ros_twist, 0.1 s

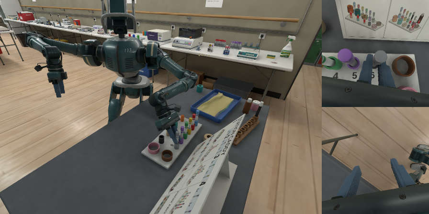R 427 -243 913, 18 0 -98, -92 -35 -17, 60. L 593 396 802, 41 50 -76, 76 -65 -1, 12. Base. Camera 1140 371 1333, -83 -8 -55, -10 99 1

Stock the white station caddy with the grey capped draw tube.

right_twist: {linear: {x: 0.000, y: 0.000, z: 0.000}, angular: {x: 0.00, y: 0.00, z: 0.00}}
right_gripper: {position: 0.060}
left_twist: {linear: {x: 0.000, y: 0.000, z: 0.000}, angular: {x: 0.00, y: 0.00, z: 0.00}}
left_gripper: {position: 0.027}
cmd_vel: {linear: {x: 0.000, y: 0.000}, angular: {z: 0.00}}
